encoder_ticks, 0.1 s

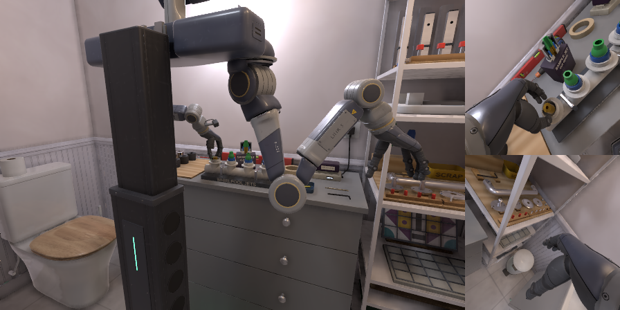R joints 103 29 -30 118 22 -105 1, 209 -565 188, 0 1 -100, 50 -87 -1, 96, tips 15 -12 123, 21 106 124, 4 106 125, -13 107 122, -28 104 102. L joints 56 70 -107 123 30 -72 69, 417 137 114, 0 0 -100, -99 13 0, 35, tips 15 -23 124, 24 -74 125, 7 -72 125, -10 -41 58, -22 -41 53. Torso joints 681. Base. Camera -524 -485 388, 85 47 -24, 48 -88 -1
3223,2374,1706,3395,2296,855,2062,96,15,-12,123,21,106,124,4,106,125,-13,107,122,-28,104,102,2688,2846,832,3451,2388,1228,2838,35,15,-23,124,24,-74,125,7,-72,125,-10,-41,58,-22,-41,53,681,0,0,2048

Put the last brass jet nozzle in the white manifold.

3224,2374,1707,3396,2297,854,2062,96,15,-12,123,21,106,124,4,106,125,-13,107,122,-28,104,102,2729,2869,849,3446,2421,1254,2804,58,15,-12,124,24,-81,125,7,-82,125,-10,-41,63,-21,-39,56,681,0,0,2048
